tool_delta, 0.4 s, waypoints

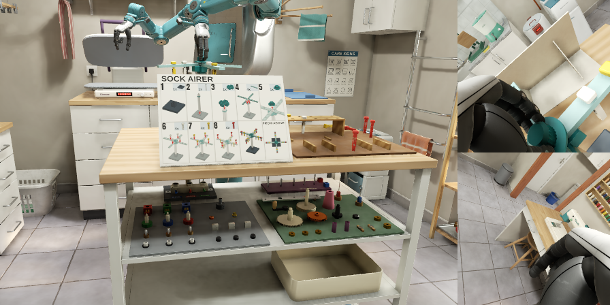R -547 -27 1863, -3 100 -4, -59 -5 -81, 27, tips 15 18 124, 15 76 125, 6 44 75. L -112 10 1476, 1 100 0, -32 0 95, 25, tips 16 -27 124, 24 -67 125, 6 -67 125. Base. Camera 1208, 1 27 96, 100 -2 0

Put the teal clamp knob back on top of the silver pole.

R500500500500500500499t500500500m500500500 L506492501500500533485t501486497i499509498m500506499 B500500500
